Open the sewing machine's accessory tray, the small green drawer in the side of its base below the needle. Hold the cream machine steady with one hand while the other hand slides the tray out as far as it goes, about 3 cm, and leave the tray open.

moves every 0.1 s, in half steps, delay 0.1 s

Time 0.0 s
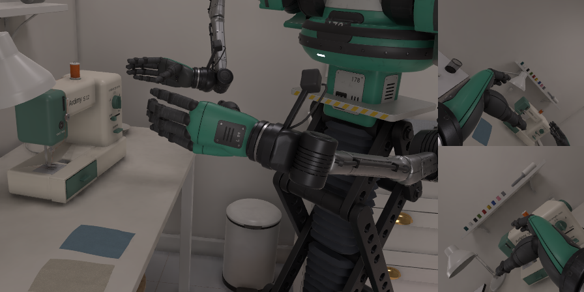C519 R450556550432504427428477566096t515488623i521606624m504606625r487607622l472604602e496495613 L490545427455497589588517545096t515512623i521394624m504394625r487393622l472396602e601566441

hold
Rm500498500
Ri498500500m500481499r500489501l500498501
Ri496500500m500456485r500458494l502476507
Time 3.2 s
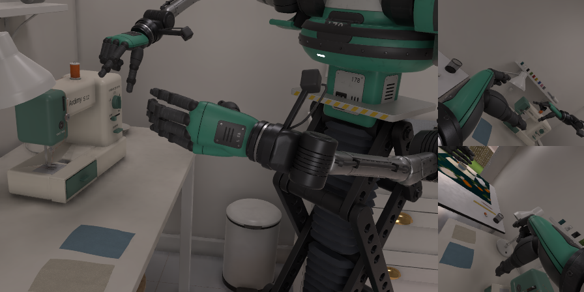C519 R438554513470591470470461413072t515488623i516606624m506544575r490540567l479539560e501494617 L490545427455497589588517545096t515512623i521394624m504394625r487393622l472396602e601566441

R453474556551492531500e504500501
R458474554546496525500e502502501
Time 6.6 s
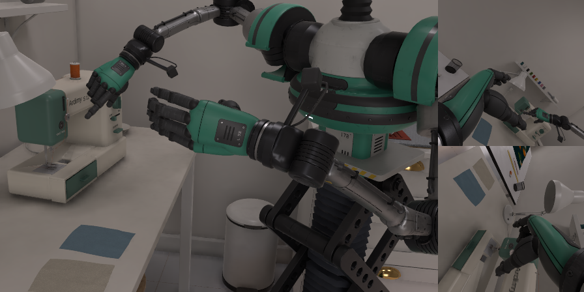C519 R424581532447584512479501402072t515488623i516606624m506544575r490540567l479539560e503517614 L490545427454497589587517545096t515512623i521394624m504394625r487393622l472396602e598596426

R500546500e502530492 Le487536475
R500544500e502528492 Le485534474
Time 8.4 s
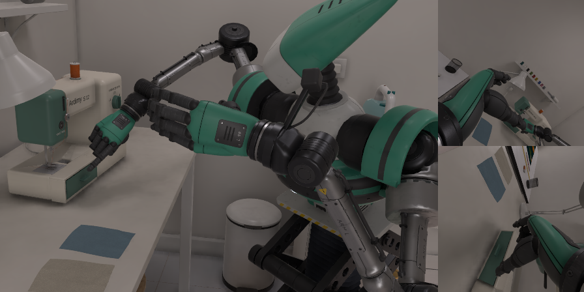C519 R424614532447584512479501402072t515488623i516606624m506544575r490540567l479539560e509542605 L490545427454497589587517545096t515512623i521394624m504394625r487393622l472396602e581621402

R500508500e504512499
R502504501e504508501 L501502498
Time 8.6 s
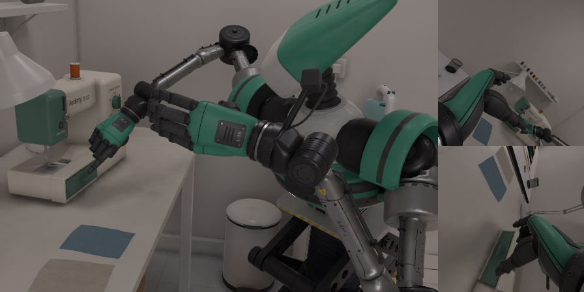C519 R424614532447584512479500402072t515488623i516606624m506544575r490540567l479539560e509543605 L490545427454497589587517545096t515512623i521394624m504394625r487393622l472396602e580622401

hold
L500502500
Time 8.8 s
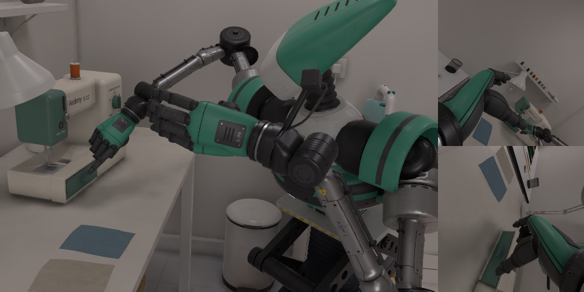C519 R424615532447584512479500402072t515488623i516606624m506544575r490540567l479539560e509544605 L490545427454497589587518545096t515512623i521394624m504394625r487393622l472396602e580622401

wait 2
Lt503498501i500498499
Lt530479502i501490496m500493499r500498499
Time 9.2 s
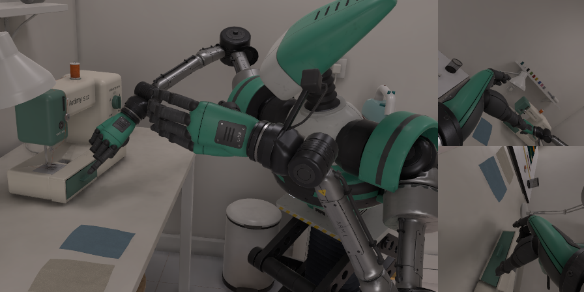C519 R424615532447584512479500402072t515488623i516606624m506544575r490540567l479539560e509544605 L490545427454497589587517545096t515512623i521394624m504394625r487393622l472396602e580622401

Lt555449491i503474485m500482496r499488496l498497498
Lt556422471i505467477m500468489r497480491l494491493
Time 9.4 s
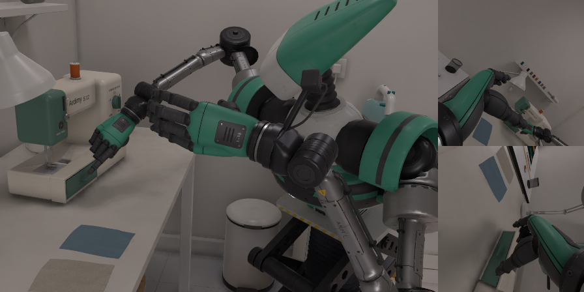C519 R424615532447584512479500402072t515488623i516606624m506544575r490540567l479539560e509544605 L490545427454497589587517545096t532502625i521390623m504390625r487392621l472396602e580622401

Lt522411454i505472477m500463480r496468480l490485487
Lt490431460i503482483m500476485r496476482l490482483
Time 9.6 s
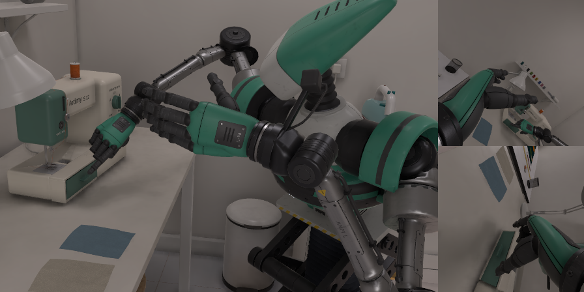C519 R424615532447584512479500402072t515488623i516606624m506544575r490540567l479539560e509544605 L490545427454497589587517545069t578452607i525368609m504368619r486377615l469392600e580622401

Li501492491m501489491l493489488
Lt485486493m501494494r499494493
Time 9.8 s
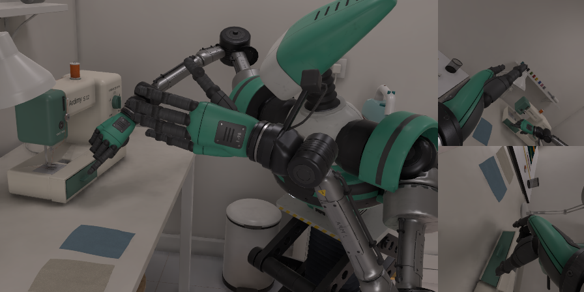C519 R424615532447584512479500402072t515488623i516606624m506544575r490540567l479539560e509544605 L490545427454497589587517545036t569406579i526359600m504352607r483360602l462380590e580622401

Lt490494498i500499499l499498497
Rt500505501i500496501 L498502506497500501500i500499499
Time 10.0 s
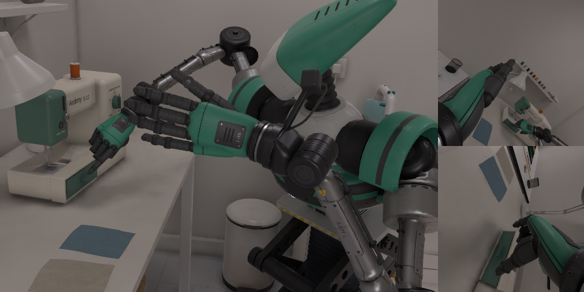C519 R424615532447584512479500402072t515488623i516606624m506544575r490540567l479539560e509544605 L490545427454497589587517545030t560399576i526359601m505349604r482357599l460379586e580622401

R499502502t500510501i500490501 L491508520491502501500t496498499l500499499
R497504501t500512501i500489501 L479516539484504505500i500499498
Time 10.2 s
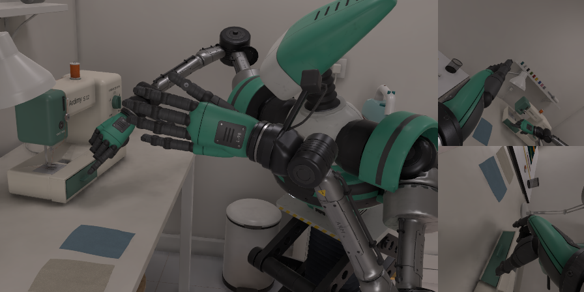C519 R424615532447584512479500402068t515491624i516603625m506544575r490540567l479539560e509544605 L489545427454498589587518545029t556397575i526358599m505347602r482356597l460377585e580622401

R497506501497500501500t500513500i500487500 L467528563474504509500
R497508501t500512500i500488500 L458536577468504509500
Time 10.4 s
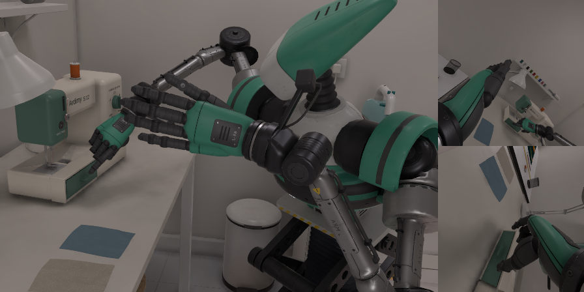C519 R424615532447584512479500402056t515499624i516594625m506544575r490540567l479539560e509544605 L487548432456504590588523542028t555396575i526359600m505347602r482356597l460377585e577623402

R497508503i500491501m500500499r500500499l500500499 L456540585465506510500i500499499
R495510503t500503500i500498500 L454542584465506510500i500499499
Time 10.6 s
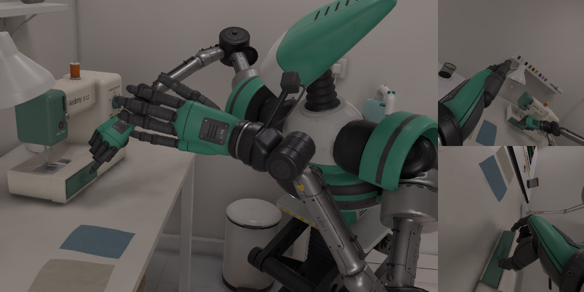C519 R424616532447584511479499402044t515506624i516586625m506544575r490540567l479539560e509544605 L482552441457513589587531537028t555396575i526360601m505347602r482356597l460377585e574622403

R496510501t500507500i500493500 L455542582465506510500
R497510501t500515499i500485499m500500497r500500497l500501498 L455542582465504510500i500498498
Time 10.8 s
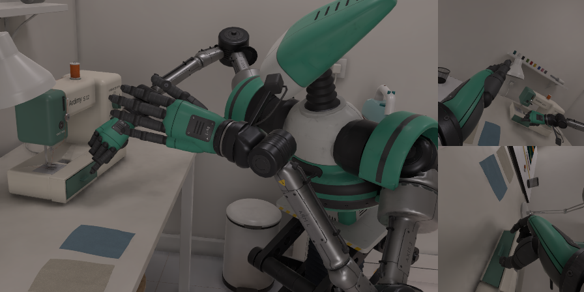C519 R423617532447584511479499402041t515508624i516585626m506544574r490540566l479539559e508544604 L477557450459523588587538531028t555396575i526359600m505347602r482356597l460377585e570622405

R497508501500502500500t500501500i499500500m500499500r501500500l500500501 L457542581465504510500i501498497
R497508503t500495500m500500501r500500501l500500501 L455542580465504510500i500499498
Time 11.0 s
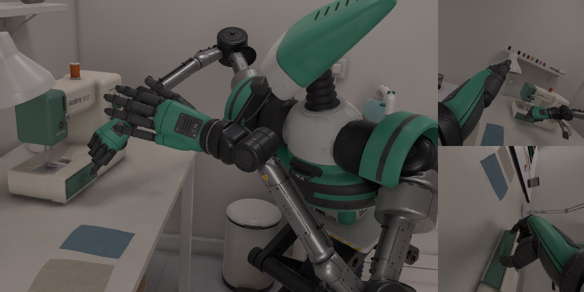C519 R423618532447584511479499402028t515517624i516575625m506544573r490540565l479539558e507544604 L472562458460533585586545524029t555396575i526358599m505347602r482356597l460377585e566621406

R496508501m500500502 L453542580465506510500
R496508501t500496500 L454544578465506510500i500500499
